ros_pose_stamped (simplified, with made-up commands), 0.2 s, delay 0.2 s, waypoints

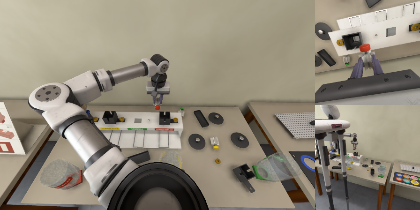R 700 4 255, 1 3 -100, -3 100 3, 25. Base. Head 1 49. Camera 248 1 734, 66 1 -75, 1 -100 0
pose: {position: {x: 0.6996, y: 0.0043, z: 0.2546}, orientation: {x: -0.016, y: 1.000, z: 0.014, w: 0.005}}
gripper: {position: 0.0247}
base: {forward: 0.0000, left: 0.0000, turn_left: 0.000}
head: {pan: 0.009, tilt: 0.848}

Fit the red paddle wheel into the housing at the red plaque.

pose: {position: {x: 0.6464, y: -0.0361, z: 0.2423}, orientation: {x: -0.001, y: 1.000, z: 0.015, w: 0.001}}
gripper: {position: 0.0220}
base: {forward: -0.0004, left: 0.0001, turn_left: 0.000}
head: {pan: 0.023, tilt: 0.844}
